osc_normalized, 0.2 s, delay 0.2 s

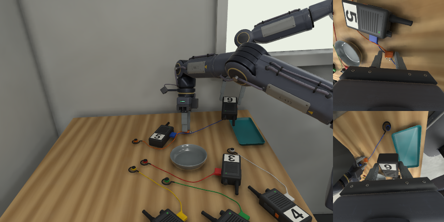R 549 122 117, -7 38 -92, -78 -60 -19, 57. L 625 282 24, -24 24 -94, 55 -76 -34, 35. Camera -20 819 520, 73 -51 -45, -60 -80 -6

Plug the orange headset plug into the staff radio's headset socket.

[0.000, 0.000, 0.000, 0.000, 0.000, 0.000, 0.14, 0.002, 0.001, -0.012, 0.000, 0.000, 0.000, 0.47]
